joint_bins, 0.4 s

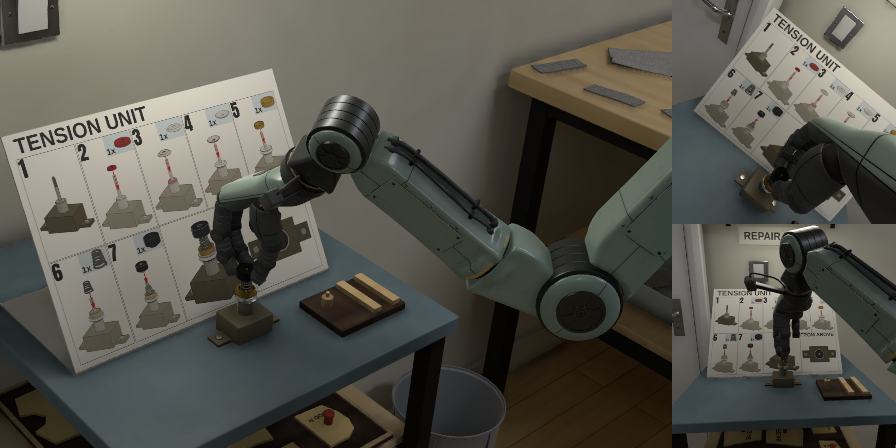R joints -78 24 103 -23 -96 31, 271 575 100, 0 1 -100, 79 61 1, 16, tips 19 39 148, 31 74 149, 7 72 149, -13 49 73. Torso joints 648. Base. Camera -924 693 850, 86 -16 -49, -14 -99 8

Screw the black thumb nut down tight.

115 144 101 88 98 201 1 129 128 128 128 128 128 128 128 128 128 129 125 128 128 128 128
